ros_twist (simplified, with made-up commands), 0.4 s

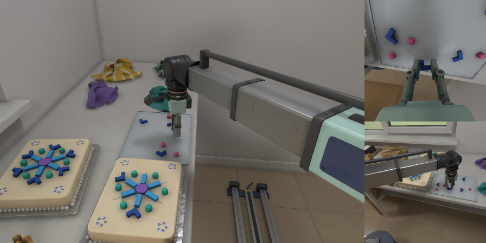R 821 26 49, 0 0 -100, 94 -34 0, 25. Base. Camera 208 379 538, 72 -44 -54, -51 -86 3

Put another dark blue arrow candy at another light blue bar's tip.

twist: {linear: {x: -0.108, y: 0.159, z: 0.073}, angular: {x: 0.00, y: 0.00, z: 0.62}}
gripper: {position: 0.022}
cmd_vel: {linear: {x: 0.000, y: 0.000}, angular: {z: 0.000}}
